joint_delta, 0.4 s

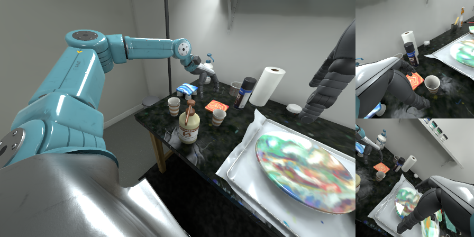R joints 146 10 -83 99 -81 97 -90, 409 26 376, 0 0 -100, 100 0 0, 96, tips 15 -12 123, 21 106 124, 4 106 125. L joints -52 117 60 90 115 -44 18, 595 305 176, -7 -40 -91, -99 14 2, 82, tips 15 2 124, 21 -95 125, 4 -96 125. Torso joints 224. Camera 160 60 471, 50 52 -70, 72 -69 0

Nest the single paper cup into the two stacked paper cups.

R502500502499502502500500 L432580449427673613369501t500500500i500500500m500500500 T499
